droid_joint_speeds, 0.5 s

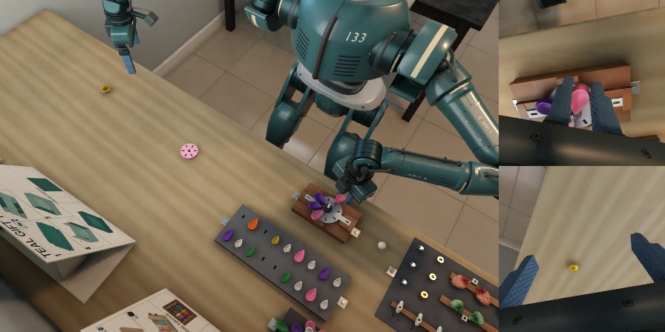R joints 121 90 -107 105 -86 103 -115, 360 -481 216, 1 0 -100, 76 65 1, 110. L joints 71 64 -86 135 75 -87 48, 310 224 67, 0 0 -100, 39 92 0, 21. Torso joints 370. Base. Camera 806 255 962, -40 -29 -87, -59 81 1

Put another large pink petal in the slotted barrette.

[0.00, 0.00, 0.00, 0.00, 0.00, 0.00, 0.00, 0.00, -0.05, -0.01, -0.03, -0.02, -0.07, 0.04, -0.01, 0.85, 0.000, 0.000, 0.000, 0.000]
